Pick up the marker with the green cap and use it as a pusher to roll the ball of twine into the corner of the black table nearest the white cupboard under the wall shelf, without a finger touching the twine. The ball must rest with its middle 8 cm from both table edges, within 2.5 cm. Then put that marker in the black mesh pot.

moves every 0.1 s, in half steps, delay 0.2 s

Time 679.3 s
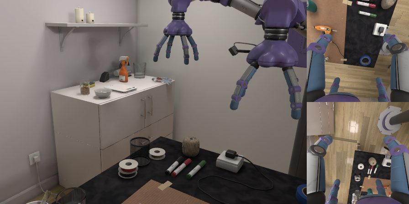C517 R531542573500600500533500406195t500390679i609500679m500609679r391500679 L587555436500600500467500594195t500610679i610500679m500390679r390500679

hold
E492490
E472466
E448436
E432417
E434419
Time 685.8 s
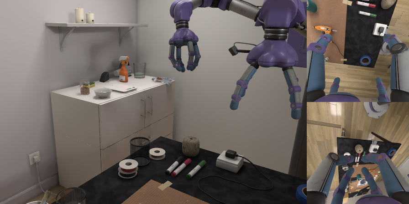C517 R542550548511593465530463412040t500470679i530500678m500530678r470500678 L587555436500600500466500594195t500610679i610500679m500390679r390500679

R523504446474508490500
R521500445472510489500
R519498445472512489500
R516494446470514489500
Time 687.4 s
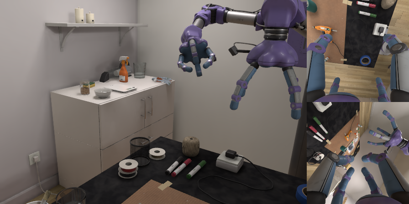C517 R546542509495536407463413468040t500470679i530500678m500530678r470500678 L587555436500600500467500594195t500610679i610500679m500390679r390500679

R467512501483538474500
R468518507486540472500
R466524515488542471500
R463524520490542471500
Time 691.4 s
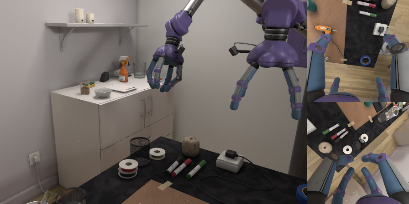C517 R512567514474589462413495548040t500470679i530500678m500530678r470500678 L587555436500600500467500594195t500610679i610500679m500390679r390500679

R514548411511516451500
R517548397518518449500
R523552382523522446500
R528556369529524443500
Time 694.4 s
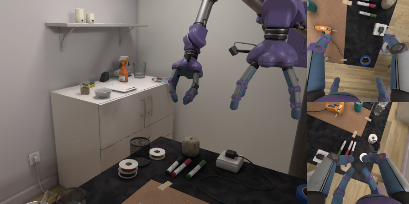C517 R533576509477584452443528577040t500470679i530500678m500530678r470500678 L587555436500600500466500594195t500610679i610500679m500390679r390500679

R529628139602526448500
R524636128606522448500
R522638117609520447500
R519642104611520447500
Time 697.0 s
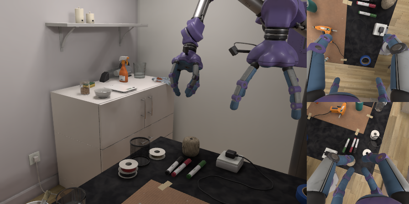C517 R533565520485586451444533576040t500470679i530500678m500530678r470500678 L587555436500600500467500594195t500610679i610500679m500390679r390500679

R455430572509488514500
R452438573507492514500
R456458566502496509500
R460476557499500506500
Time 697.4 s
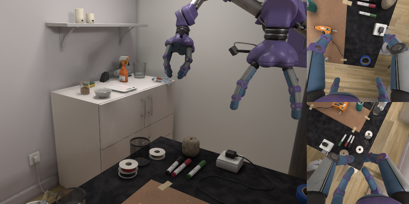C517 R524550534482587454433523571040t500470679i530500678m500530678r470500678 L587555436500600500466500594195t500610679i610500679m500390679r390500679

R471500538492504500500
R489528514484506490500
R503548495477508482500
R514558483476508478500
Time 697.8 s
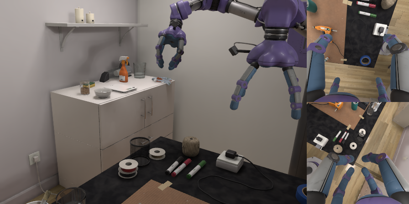C517 R517546544480585451433525570040t500470679i530500678m500530678r470500678 L587555436500600500466500594195t500610679i610500679m500390679r390500679

R524562475473508475500
R529564472473508475500
R531566470473508475500
R536570469475508474500
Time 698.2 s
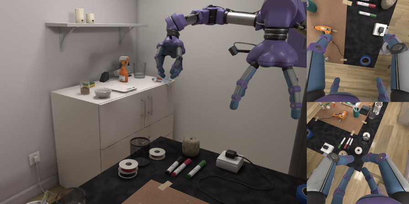C517 R521558540490577437443548567040t500470679i530500678m500530678r470500678 L587555436500600500466500594195t500610679i610500679m500390679r390500679

R538574468477506474500
R539572466482502479500
R539568466489498485500
R538562461499494494500
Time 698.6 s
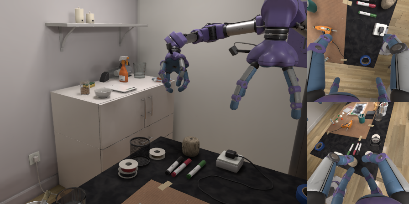C517 R529573533500565424457568559040t500470679i530500678m500530678r470500678 L587555436500600500467500594195t500610679i610500679m500390679r390500679

R528556459510488502500
R516548457518486510500
R504536456525486518500
R494524455530490521500
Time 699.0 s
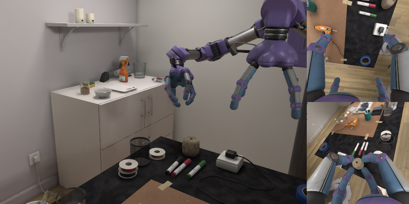C517 R536585525507566425455569557040t500470679i530500678m500530678r470500678 L587555436500600500466500594195t500610679i610500679m500390679r390500679

R486512454532494524500
R481498448532498524500
R478484444532500524500
R480470436532504522500
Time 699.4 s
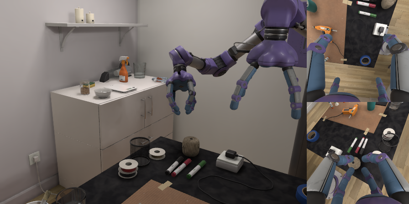C517 R534591515500580441442549565040t500470679i530500678m500530679r470500678 L587555436500600500466500594195t500610679i610500679m500390679r390500679

R482460428532510520500
R486464419531516515500
R490486409530522505500
R499516407524528493500
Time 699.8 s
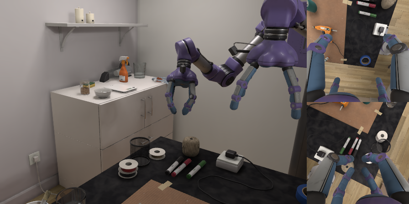C517 R530585502487591460440525576040t500470679i530500678m500530679r470500678 L587555436500600500467500594195t500610679i610500679m500390679r390500679

R508546413520528486500
R520568421518526484500
R532574425518522484500
R540570433518518486500
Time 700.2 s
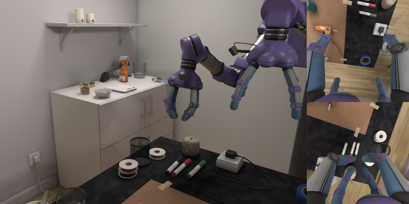C517 R530590484488597478456514588040t500470679i530500678m500530679r470500678 L587555436500600500466500594195t500610679i610500679m500390679r390500679

R541558446515514489500
R538544458512510492500
R529530470509508496500
R521520482506504499500
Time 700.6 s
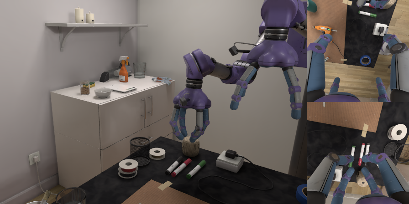C517 R539603471496600492467507594040t500470679i530500678m500530678r470500678 L587555436500600500466500594195t500610679i610500679m500390679r390500679

hold
R502502498
hold
hold
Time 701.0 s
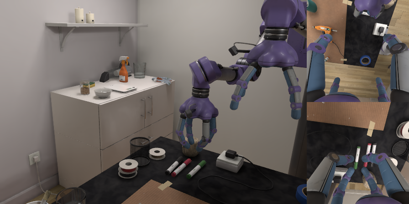C517 R543607468497600496470503595040t500470679i530500678m500530679r470500678 L587555436500600500467500594195t500610679i610500679m500390679r390500679

R500510500500504500500
R500520500500508500500
R500538498498512498500
R498552498498516498500
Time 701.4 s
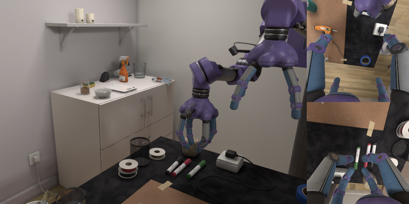C517 R543609468497600496473503596040t500470679i530500678m500530678r470500678 L587555436500600500466500594195t500610679i610500679m500390679r390500679

R498560500500516500500
R500560498500512500500
R502558498
R500554500
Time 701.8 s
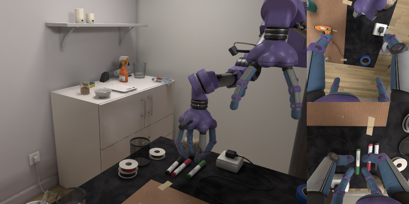C517 R543620467498600496483503598040t500470679i530500678m500530678r470500678 L587555436500600500466500594195t500610679i610500679m500390679r390500679

R500540500498500502500
R500526500
R500514500
hold
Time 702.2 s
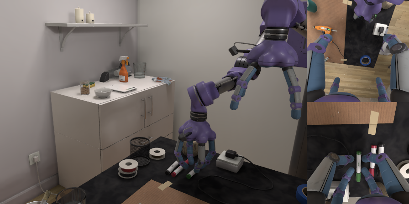C517 R543629467497600496483504599040t500470679i530500678m500530678r470500678 L587555436500600500467500594195t500610679i610500679m500390679r390500679

hold
hold
hold
R498502500502500500500
R497506497
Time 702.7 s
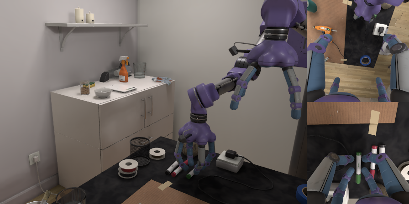C517 R543630467497600495483504599040t500470679i530500678m500530678r470500678 L587555436500600500467500594195t500610679i610500679m500390679r390500679

R497508497
R497508497
R498508498
R500508498
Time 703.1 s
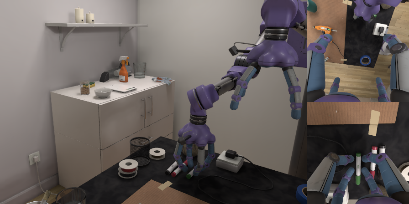C517 R542631467497600496483503599040t500470679i530500678m500530679r470500678 L587555436500600500466500594195t500610679i610500679m500390679r390500679

R500508500
R498506500
R498506500
R500508500
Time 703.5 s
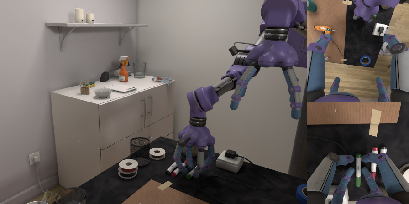C517 R542633467497600496483503599040t500470679i530500678m500530679r470500678 L587555436500600500467500594195t500610679i610500679m500390679r390500679

R500510500
R500508500
R500508500
R500506500
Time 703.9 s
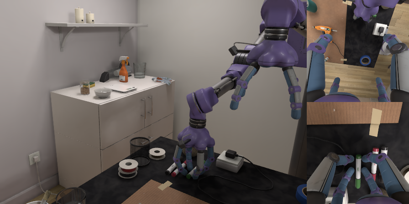C517 R542635467497600496483503599040t500470679i530500678m500530678r470500678 L587555436500600500466500594195t500610679i610500679m500390679r390500679

R500508500
R500500500m500500501r500500501
hold
hold
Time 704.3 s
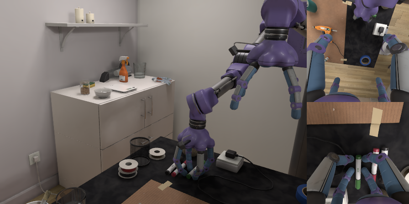C517 R542635466497600496483503599040t500470679i530500678m500530678r470500678 L587555436500600500466500594195t500610679i610500679m500390679r390500679

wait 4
R500504500
hold
hold
Rt500505500i496500500m500495500r505500500
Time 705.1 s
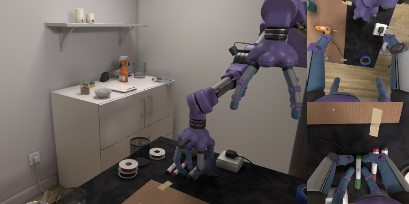C517 R542635467497600496483503599040t500470679i530500678m500530679r471500679 L587555436500600500466500594195t500610679i610500679m500390679r390500679

hold
Rt500505500i496500500m500495500r505500500
Rt500505500i495500500m500495500r505500500
Rt500505500m500495500r505500500
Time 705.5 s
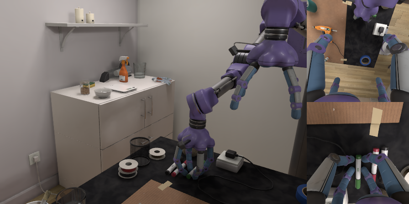C517 R542635467497600496483503599032t500474679i527500679m500526679r474500679 L587555436500600500466500594195t500610679i610500679m500390679r390500679

Rt500505500i495500500m500499500r501500500
Rt500500499i498500500m500501500r499500500
Rt500507496i490500495m500489494r511500494
Rt500513492i482500489m500479489r521500489
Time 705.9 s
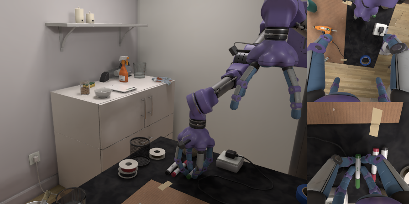C517 R542635467497600496483503599026t500478680i524500679m500524680r477500679 L587555436500600500466500594195t500610679i610500679m500390679r390500679

Rt500518490i475500484m500472484r528500484
R500504500m499475485r525501485
Ri477499486r524502486
Ri477499487m498476486
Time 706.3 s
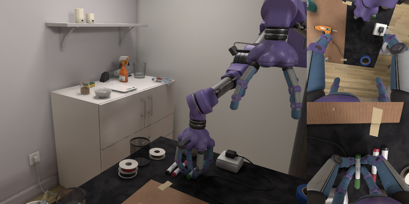C517 R542635467497600496483503599021t500480678i521501677m501520678r480499678 L587555436500600500466500594195t500610679i610500679m500390679r390500679

R500504500
hold
hold
hold
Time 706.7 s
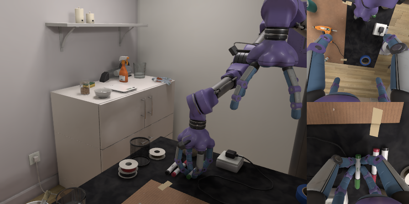C517 R542635466497600496483503599021t500480678i521501677m501520678r480499678 L587555436500600500467500594195t500610679i610500679m500390679r390500679

R502506502
hold
Ri477498486m497477486r523503486
hold
hold
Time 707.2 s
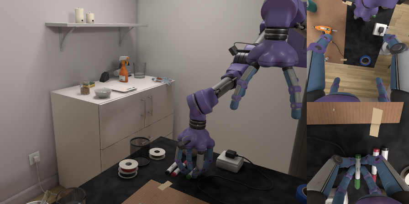C517 R542635466497600496483503599021t500480678i521500677m501520677r480499677 L587555436500600500466500594195t500610679i610500679m500390679r390500679

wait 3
Ri477497486m496477486r523504486
hold
hold
R500492500
R502482500
R500462500
R502450502500498498500
R503440505497494497500i477496486r523505486
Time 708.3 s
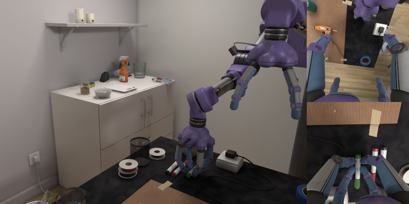C517 R542631467497600496483503599021t500480678i521500677m501520678r480499678 L587555436500600500466500594195t500610679i610500679m500390679r390500679

R510438510495486495500
R516432518490474491500
R521426523482462488500
R530434531476452486500
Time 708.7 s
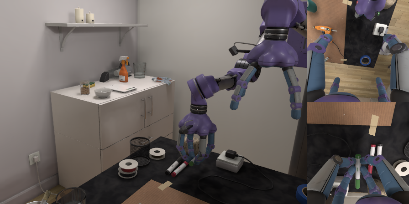C517 R544618468500600491473508596021t500480678i521500677m501520678r480499678 L587555436500600500467500594195t500610679i610500679m500390679r390500679

R535446537471444485500
R538466540466440486500m495477486r523506486
R538484540464440488500
R538496540461440491500
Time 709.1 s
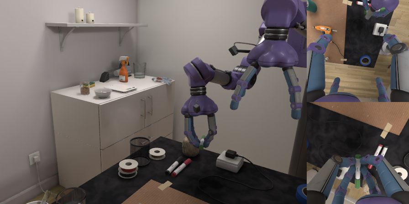C517 R552606475515595474441530575021t500480678i521500677m501520678r480499678 L587555436500600500466500594195t500610679i610500679m500390679r390500679

R538498540457442492500
R538492540454446496500
R538484540451448499500
R535478535454454502500
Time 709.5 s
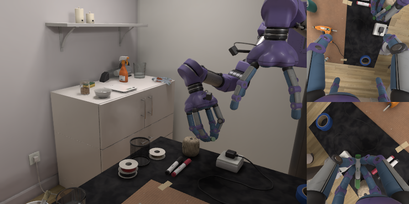C517 R561605482532584457419548534021t500480678i521500677m501521678r480499678 L587555436500600500466500594195t500610679i610500679m500390679r390500679

R528476531459462501500
R520480521469472501500i477496486m494477486
R513486515480482499500
R506494508488490499500
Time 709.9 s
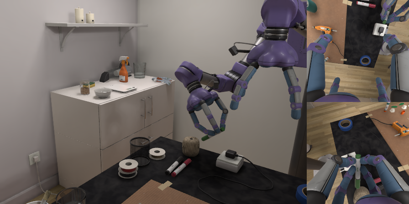C517 R568599488544571445414550496021t500480678i521500677m501521678r480499678 L587555436500600500466500594195t500610679i610500679m500390679r390500679

R502498502
R500500500
hold
hold
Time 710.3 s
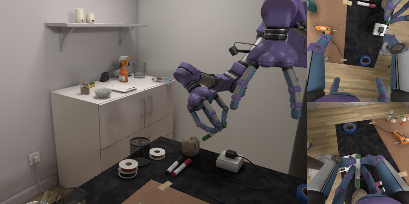C517 R569598489547568443414550489021t500480678i521500677m501521678r480499678 L587555436500600500466500594195t500610679i610500679m500390679r390500679

R500506500
R500512500500500498500
R500526500i477495486m493477486r523507486
R498540498500500498500
R498550498
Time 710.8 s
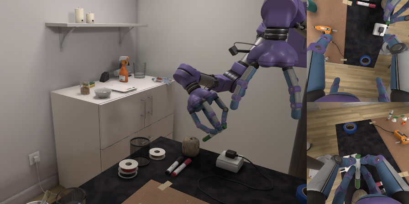C517 R569601489547567443415551489021t500480678i521500677m501521678r480499678 L587555436500600500466500594195t500610679i610500679m500390679r390500679

R498552500
R492546506500502500500
R483536512
R471522518
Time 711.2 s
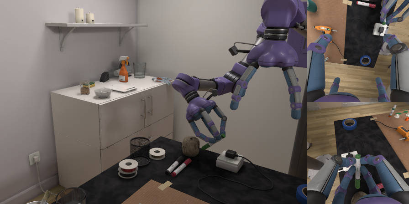C517 R568611489548567443415552490021t500480678i521500677m501521678r480499678 L587555436500600500466500594195t500610679i610500679m500390679r390500679

R462508524
R457500527
R455498527
R457500527
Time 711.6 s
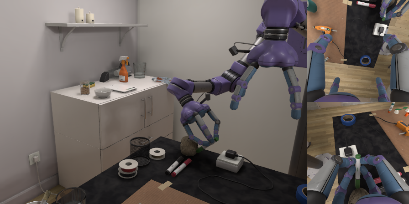C517 R561614494548567443415552490021t500480678i521500677m501521678r480499678 L587555436500600500467500594195t500610679i610500679m500390679r390500679

R459500526t501516491m492477487
R466500521
R478500515
R488500508
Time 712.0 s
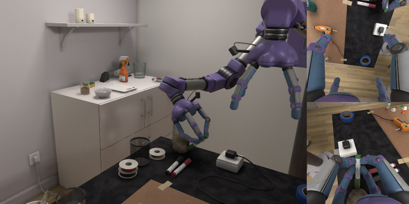C517 R552614499548567443415552490021t500480678i521500677m500521678r480499678 L587555436500600500467500594195t500610679i610500679m500390679r390500679

Rt500506497i490501494m498480487r520504488
Ri490500494
hold
hold
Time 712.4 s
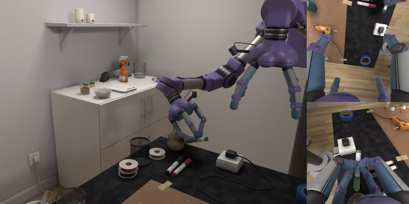C517 R551614500548567443415552490005t500490673i510501671m505515676r485495676 L587555436500600500466500594195t500610679i610500679m500390679r390500679

hold
R503500497502502500500
R506498491504504501500
R512498484506508501500
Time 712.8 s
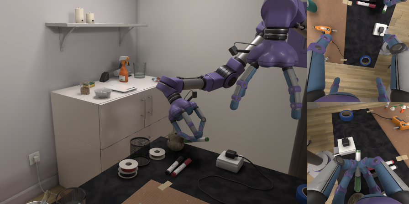C517 R551614500547568443415552491005t500490673i510501671m505515676r485495676 L587555436500600500466500594195t500610679i610500679m500390679r390500679

R515498479506512501500
R512498476508514502500
R503502476508516502500
R498504475508520502500
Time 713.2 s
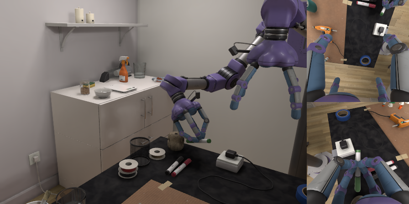C517 R553614496542571443414551500005t500490673i510501671m505515676r485495676 L587555436500600500466500594195t500610679i610500679m500390679r390500679

R495506476510522502500
R494504474510522502500
R492506473510522502500
R492506472509524504500
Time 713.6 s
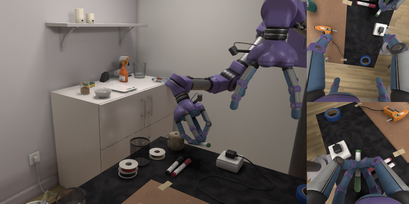C517 R552615491533575443415549516005t500490673i510501671m505515676r485495676 L587555436500600500466500594195t500610679i610500679m500390679r390500679

R492504472511524505500
R492506473512524503500
R492506472510522502500
R492506472509522504500
